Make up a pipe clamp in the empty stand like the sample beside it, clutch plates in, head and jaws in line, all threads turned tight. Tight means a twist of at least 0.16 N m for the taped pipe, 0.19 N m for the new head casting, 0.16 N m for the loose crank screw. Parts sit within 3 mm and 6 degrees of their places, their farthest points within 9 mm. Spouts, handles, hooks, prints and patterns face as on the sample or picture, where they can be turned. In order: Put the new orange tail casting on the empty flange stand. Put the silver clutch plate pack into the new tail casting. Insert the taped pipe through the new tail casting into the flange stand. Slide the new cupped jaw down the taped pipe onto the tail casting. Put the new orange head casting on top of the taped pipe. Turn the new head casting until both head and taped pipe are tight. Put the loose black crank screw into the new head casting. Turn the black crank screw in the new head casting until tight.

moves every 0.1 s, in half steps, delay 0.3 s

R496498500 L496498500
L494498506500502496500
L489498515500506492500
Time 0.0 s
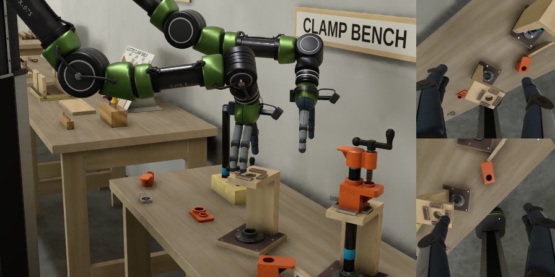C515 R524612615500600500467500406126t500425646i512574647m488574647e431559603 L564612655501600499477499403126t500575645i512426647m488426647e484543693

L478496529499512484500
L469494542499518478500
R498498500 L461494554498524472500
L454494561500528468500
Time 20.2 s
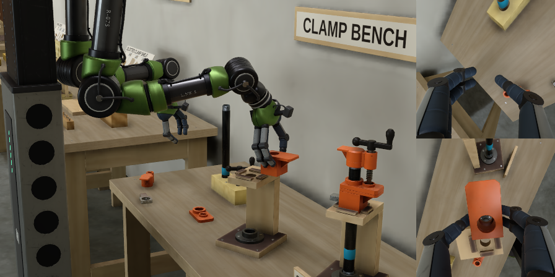C515 R542620643520596482436499423043t500470644i512530646m488530646e435576625 L476643784532591527455540420032t500525645i512476646m488476646e403577724

R470506530
R483502515
hold
hold
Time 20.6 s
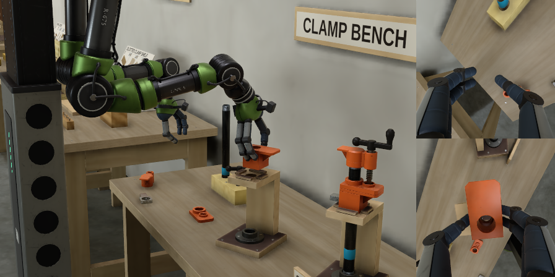C515 R531621655519597484440498420043t500470644i512530646m488530646e430574619 L475643784532591527455540420032t500525645i512476646m488476646e403577724

hold
hold
hold
R496504498
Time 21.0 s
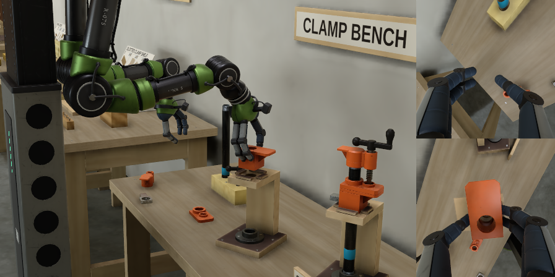C515 R530622656519597484441498420043t500470644i512530646m488530646e430574619 L476643784532591527455540420032t500525645i512476646m488476646e403577724

R496514498
R496520498
R496520498
R498516498
R498514498
R496510500
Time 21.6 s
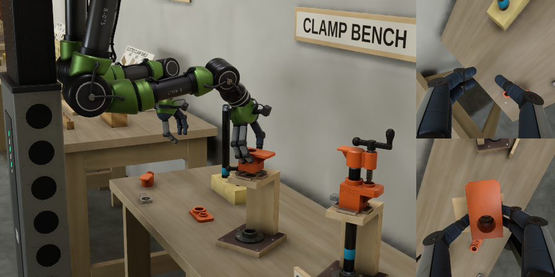C515 R530624656519597484441498420043t500470644i512530646m488530646e429574619 L476643784532591527455540420032t500525645i512476646m488476646e403577724

R496510500
hold
hold
hold
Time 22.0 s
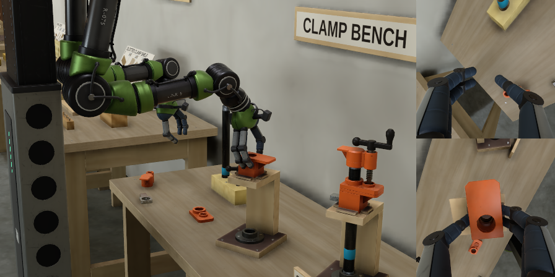C515 R530626656519597484441498420043t500470644i512530646m488530646e429574619 L476643784532591527455540420032t500525645i512476646m488476646e403577724

R496502500t500524493i500479494m500479494
Rt500508499i500493499m500493499
R496498500t500499500i500501500m500501500
R496496500t500498500i500502500m500502500
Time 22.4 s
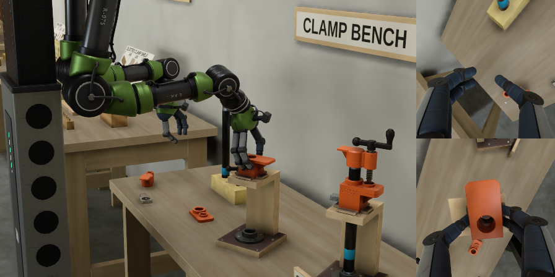C515 R530628656519597484441498420044t500470644i512530646m488530646e429574619 L475643784532591527455540420032t500525645i512476646m488476646e403577724

R496486500t500497500i500503500m500503500
R498472500t500497500i500504500m500504500
R498452498t500493500i500506500m500506500
R498442498
R498452498
hold
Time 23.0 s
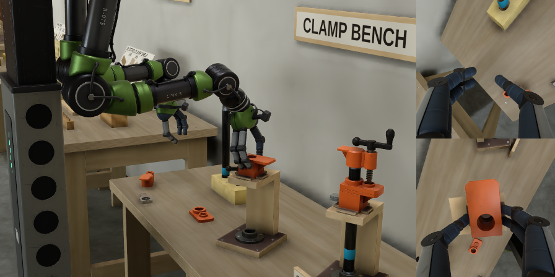C515 R530625656519597484441498420052t500465645i512534647m488535647e429574619 L475643784532591527455540420032t500525645i512476646m488476646e403577724

Rt500500501
hold
hold
hold
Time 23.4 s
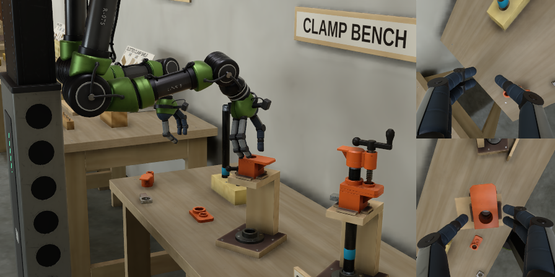C515 R530619656519597484441498420061t500460645i512538647m488538647e429574619 L475643784532591527455540420032t500525645i512476646m488476646e403577724

R498492500 L498494500
R498480498e502482500 L498480500e500482500
R498462498e500464500 L498464500e500464500
R498450498e500448500 L498450498e500448500
R498450500e500448500 L498450498e500446500
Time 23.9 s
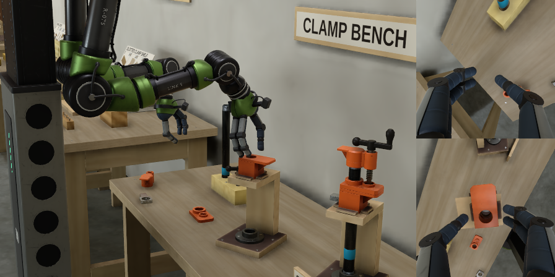C515 R530617656519597484441498420061t500460646i512538647m488538647e429574619 L475642784532591527455540420032t500525645i512476646m488476646e403577724

R498462500e500458500 L498460498e500458500
hold
hold
hold
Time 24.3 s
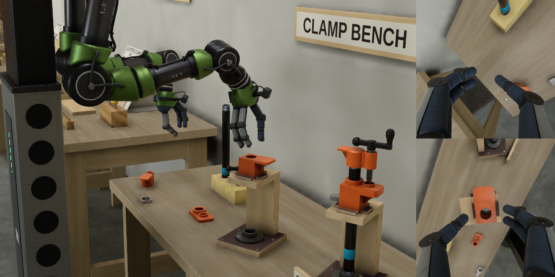C515 R530611656519597484441498420061t500460646i512538647m488538647e429568619 L475635784532591527455540420032t500525645i512476646m488476646e403571724

hold
R507488480500500498500 L491510489500506502500
R516478459502500496500 L481522477500512506500
R532466430502500492500 L466540458497522512500
R542456406503500490500 L457554445497530516500
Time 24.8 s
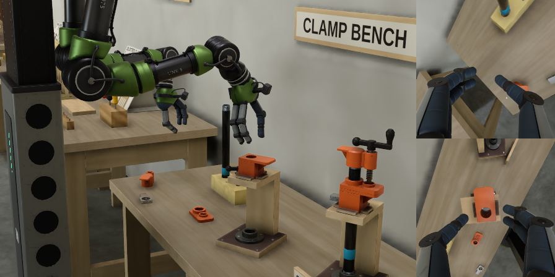C515 R530609656519597484441498420061t500460646i512538647m488538647e429565619 L475634784532591527455540420032t500525645i512476646m488476646e403568724

R551448389503500486500 L448566435495536520500
R555444377501498486500 L444572429495538522500
R556442373501498484500 L440576426495540522500
R554442369501498484500 L440576426493542524500
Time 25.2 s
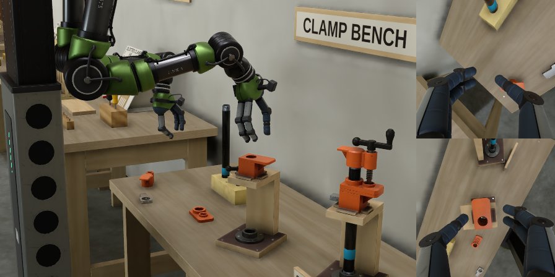C515 R534605647522597485441501420061t500460646i512538647m488538647e429565623 L472639779530592523446537424032t500525645i512476646m488476646e401567722

R550442367501500484500 L440576428493542524500
R548444367501500484500 L442574428492540526500
R546446372501500486500 L444572433492540526500
R541450380501498486500 L446570435490540525500
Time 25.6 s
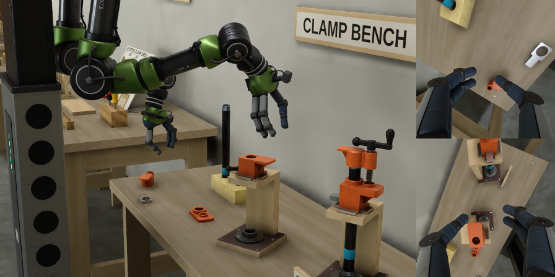C515 R545595626530594487442508419061t500460646i512538647m488538647e436567631 L462652766522597513425526439032t500525645i512476646m488476646e396567720

R534458400 L451568443491538523500
R525468423498500492500 L459562449491534521500
R515480453 L468550462493526518500
L476536473495520514500
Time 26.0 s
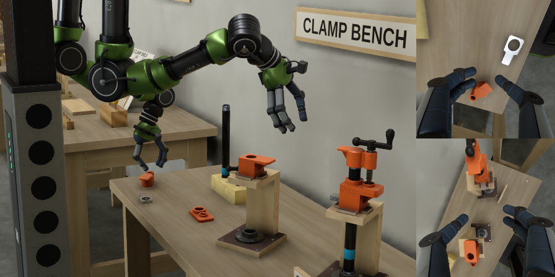C515 R552588608537592489443513419061t500460646i512538647m488538647e446568631 L454663756512599506412514454032t500525645i512476646m488476646e396567722

R500494492500500498500 L485522485
L490510493498506506500
hold
L498500500
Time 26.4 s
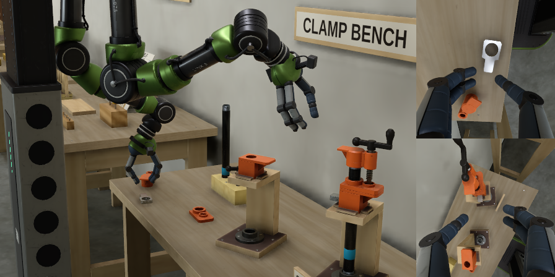C515 R555584598540591488444515419061t500460646i512538647m488538647e452568628 L448672749502600501405502469032t500525645i512476646m488476646e399567725

hold
hold
hold
hold
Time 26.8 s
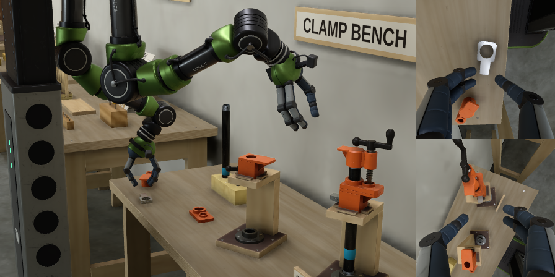C515 R555584598541591489444515419061t500460646i512538647m488538647e452568628 L447673748500600500404500471032t500525645i512476646m488476646e399568725

L500500500
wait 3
L500514500500502498500
L500528500
L500542500
L500548498
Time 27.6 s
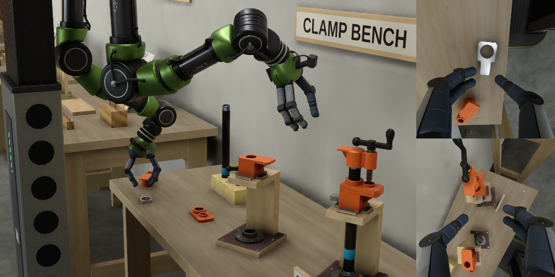C515 R555584598541591489444515419061t500460646i512538647m488538647e452568628 L448673748500600500404500471032t500525645i512476646m488476646e400568725

L500544498
L500536500
L498524500
hold
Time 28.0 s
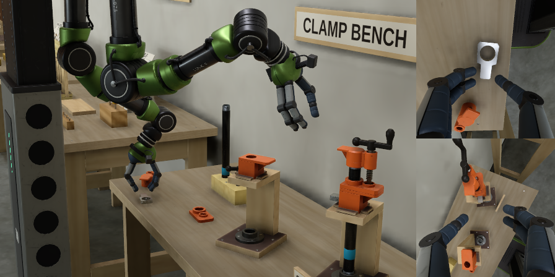C515 R555584598541591489444515419061t500460646i512538647m488538647e452568628 L448678748500600500404500472032t500525645i512476646m488476646e403568727

hold
hold
hold
Lt500497500i500503500m500503500
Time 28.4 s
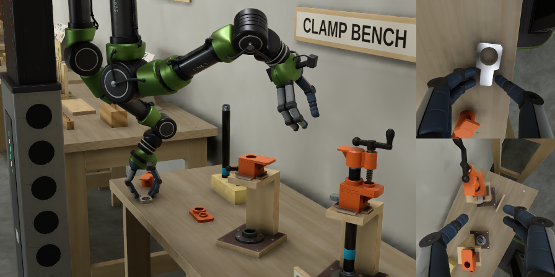C515 R555584598541591489444515419061t500460646i512538647m488538647e452568628 L448683748500600500404500472032t500525645i512476646m488476646e407568729

Lt500496500i500504500m500504500
Li500504500m500504500
Lt500496500i500504500m500504500
Lt500496500i500504500m500504500
Lt500496500i500504500m500504500
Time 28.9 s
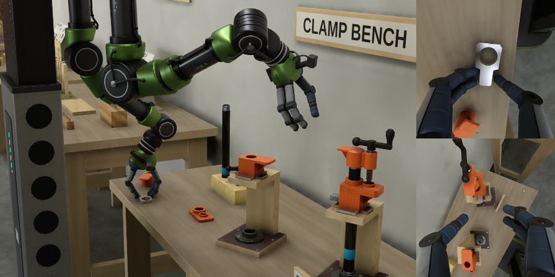C515 R555584598541591489444515419061t500460646i512538647m488538647e452568628 L448683748500600500404500472028t500523645i512478646m488478646e407568729

Lt500496500i500504500m500504500
Lt500496500i500504500m500504500
Lt500499500i500501500m500500501
Lt500488495i500508497m500508497
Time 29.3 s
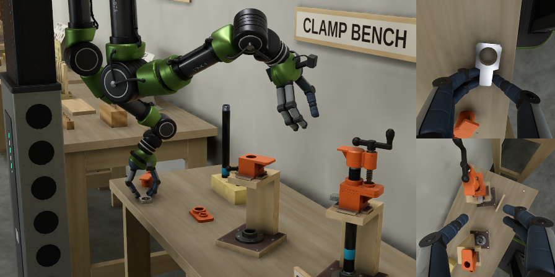C515 R555584598541591489444515419061t500460646i512538647m488538647e452568628 L448683748500600500404500472020t500520645i512483647m488483647e407568729

L500502500t500477489i500517493m500517493
Lt500469483i500524489m500524489
L498498500t500471484
L498488500t500472485i500524489m500524489
L498476500
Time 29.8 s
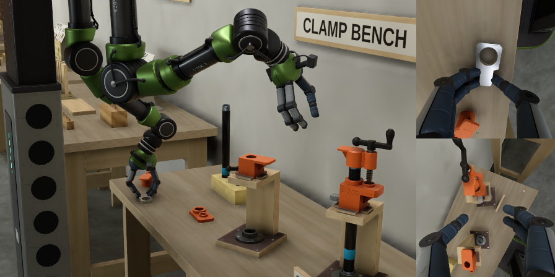C515 R555584598541591489444515419061t500460646i512538647m488538647e452568628 L448683748500600500404500472016t500517644i512484646m488484646e407568729

L498460500t500473486
L498454500
L498462500
hold
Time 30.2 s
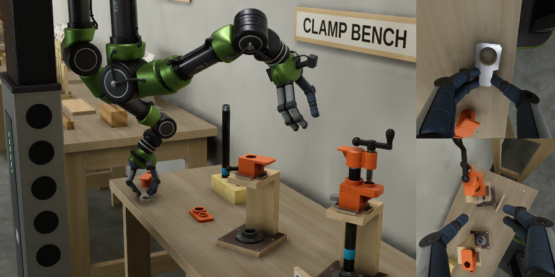C515 R555584598540591489444515419061t500460646i512538647m488538647e452568628 L448682748500600500404500472015t500516644i512484646m488484646e406568728

hold
L500496500
hold
hold
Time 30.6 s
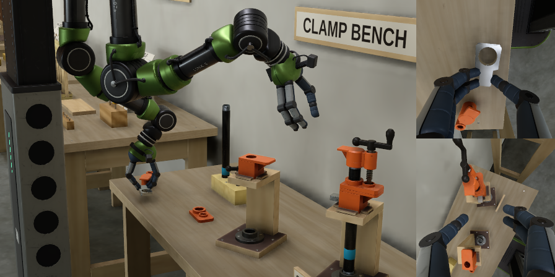C515 R555584598541591489444515419061t500460646i512538647m488538647e452568628 L448676748500600500404500472015t500516644i512484646m488484646e402568726

L511490485500498498500
L524478469498492496500
L541464444498488496500
L554452427496482494500
L563442412496480494500
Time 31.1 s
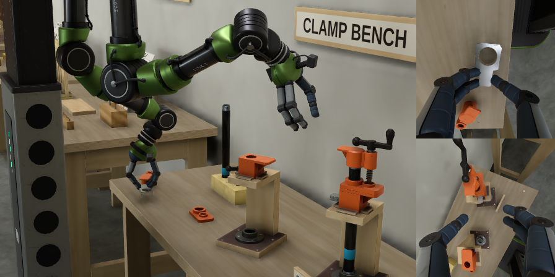C515 R555584599541591489444515419061t500460646i512538647m488538647e452568628 L449675747501600500404501471015t500516644i512484646m488484646e401568726

L570436402496478494500
L574434396496478494500
L578432394496476494500
L578432394496476494500
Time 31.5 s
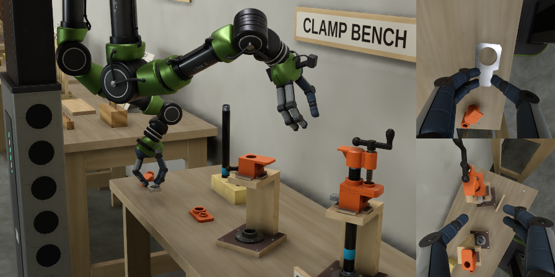C515 R555584598541591489444515419061t500460646i512538647m488538647e452568628 L456669738503600500407503464015t500516644i512484646m488484646e400568727

L578430394496476496500t500473487i500525488m500525488
L578430394496476496500
L578428394496476498500
L576430396496476500500
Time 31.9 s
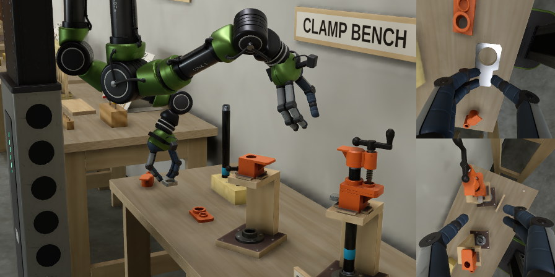C515 R555584598541591489444515419061t500460646i512538647m488538647e452568628 L470658720507600500413506451015t500516644i512484646m488484646e403568729

L578430396498476500500
L578430396498476502500
R496498500 L578430394498476502500
L578434394498476502500
